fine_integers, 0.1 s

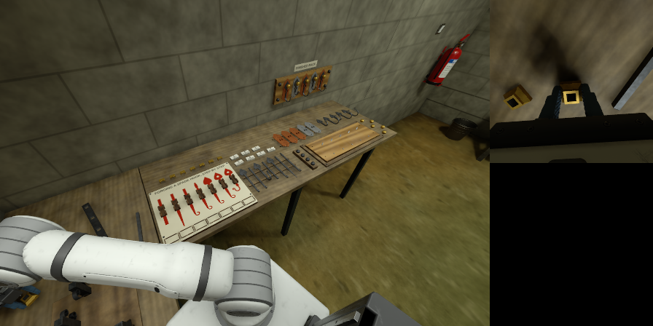R 596 456 21, 1 0 -100, 38 -93 0, 31. Base. Camera -21 90 774, 48 -53 -70, -74 -67 0
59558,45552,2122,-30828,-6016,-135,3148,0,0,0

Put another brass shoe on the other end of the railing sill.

58654,45387,4790,-30728,-6135,-61,40,-13,0,1
